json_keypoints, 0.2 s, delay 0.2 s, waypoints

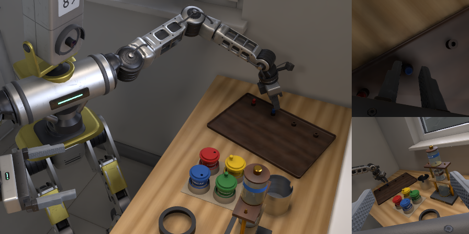R 433 -141 390, 23 97 -7, 96 -24 -14, 110. L 259 719 59, 16 29 -94, 88 -48 0, 26. Base. Camera 1036 -279 1025, -62 43 -65, 57 82 0
{"right": {"points": [405.7, -257.9, 397.9, 370.9, -125.9, 398.9, 495.8, -156.9, 380.2]}, "left": {"points": [239.8, 684.4, 172.2, 279.5, 707.9, 59.0, 238.8, 730.1, 58.8]}, "base": [0.0, 0.0, 0.000]}

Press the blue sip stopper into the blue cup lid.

{"right": {"points": [405.9, -257.6, 397.0, 371.1, -125.7, 397.9, 496.0, -156.7, 379.2]}, "left": {"points": [239.8, 684.4, 146.2, 279.5, 707.9, 33.0, 238.8, 730.1, 32.8]}}
